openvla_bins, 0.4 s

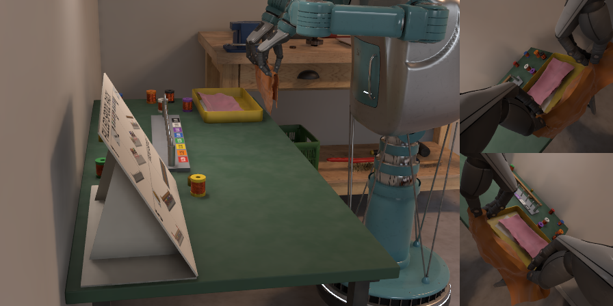R 108 -316 2030, 15 92 36, -94 25 -25, 0, tips 15 39 124, 22 53 125, 4 53 124. L 137 -261 1881, 14 92 36, 99 -15 -1, 0, tips 15 -40 124, 22 -53 125, 5 -52 125. Base. Camera 535, 3 -94 -34

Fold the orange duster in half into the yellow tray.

99 143 127 128 128 128 0 128 128 128 128 128 128 128 128 128 100 143 127 128 128 128 1 128 128 128 128 128 128 128 128 128 128 128 128
